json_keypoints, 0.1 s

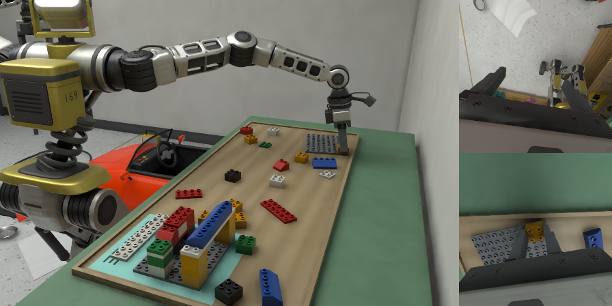R 315 -738 856, 3 -17 -98, -99 -15 0, 30. L 288 365 1073, 0 0 -100, 0 -100 0, 110. Base. Camera -844 -800 1272, 87 32 -37, 35 -94 0
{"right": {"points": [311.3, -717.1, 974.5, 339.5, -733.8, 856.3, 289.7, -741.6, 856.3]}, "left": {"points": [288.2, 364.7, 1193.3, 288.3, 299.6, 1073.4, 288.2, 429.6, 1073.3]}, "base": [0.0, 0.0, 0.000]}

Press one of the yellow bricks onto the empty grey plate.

{"right": {"points": [311.6, -718.2, 972.7, 346.4, -732.8, 854.3, 282.8, -742.8, 854.4]}, "left": {"points": [288.4, 364.2, 1193.5, 288.5, 299.2, 1073.5, 288.4, 429.2, 1073.5]}, "base": [0.1, 0.0, 0.000]}
